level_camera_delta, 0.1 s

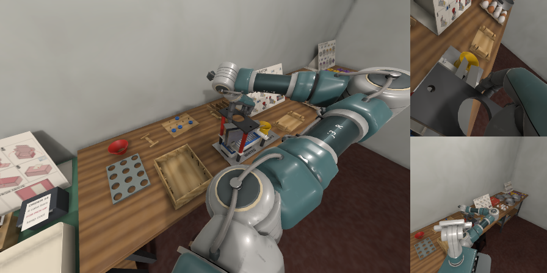R 142 366 485, 1 100 0, 83 -1 56, 75, tips 14 3 124, 24 94 126, 7 94 125, -10 43 56, -22 42 51. Base. Head -65 45. Camera 627, 0 71 70, 100 0 0

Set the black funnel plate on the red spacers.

R493501502501500500485t501516501i499494501m500492500r500500500l500500500 B500500500
